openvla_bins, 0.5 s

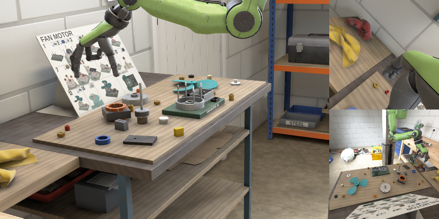R -181 -99 1324, 4 96 29, -98 -1 18, 91, tips 15 -7 124, 23 97 126, 6 101 125, -10 40 66. Base. Camera 491, -4 -96 -29

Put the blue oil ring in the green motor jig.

132 194 148 127 124 127 164 128 137 128 128 121 128 128 119 128 128 128 128 128 128 128
